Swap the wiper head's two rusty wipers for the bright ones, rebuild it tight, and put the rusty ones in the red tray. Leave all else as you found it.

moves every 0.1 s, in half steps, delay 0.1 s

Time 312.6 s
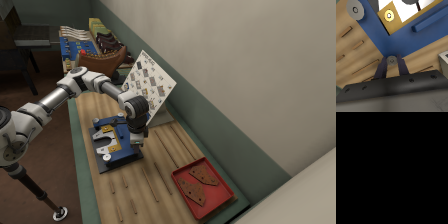C541 R483642348500600500482500598027e414599404

hold
hold
R498490501
R496468502e494472496
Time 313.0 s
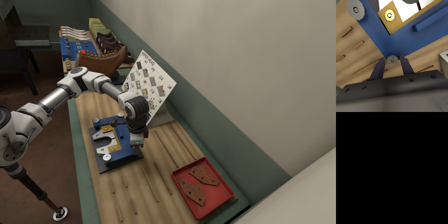C541 R484642347500600500483500599041e414599404

R488444499500500500540e485454497
R478426496500500500540e482452496
R458420492500500500540e474458498
R439420486500500500540e462460500
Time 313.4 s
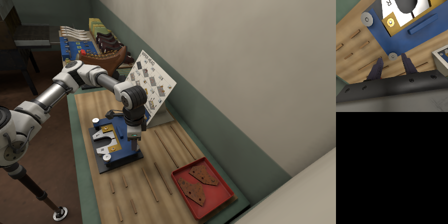C541 R480630347500600500483500599058e412592403

R422426484500500500540
R412436482500500500530
R412446482
R419454483
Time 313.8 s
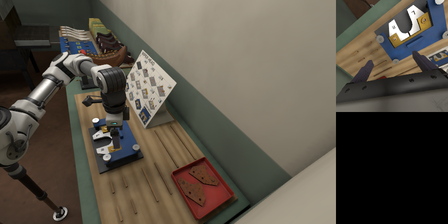C541 R464615343501600500483500599109e403585403

R429462485
R440470488
R458480492
R480490497e486490498
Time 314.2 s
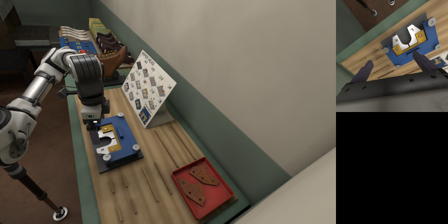C541 R450608341501600500484500599109e394582404

R495498498
hold
hold
hold
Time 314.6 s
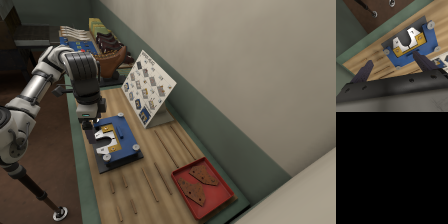C541 R449607340500600500484500599109e392581404

hold
hold
hold
hold
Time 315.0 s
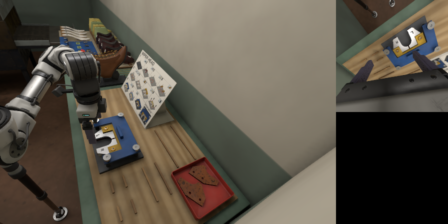C541 R449607340500600500484500599109e392581404

hold
hold
hold
hold
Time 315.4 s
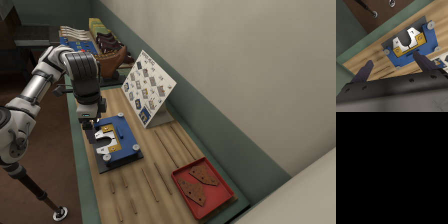C541 R449607340500600500484500599109e392581404

done
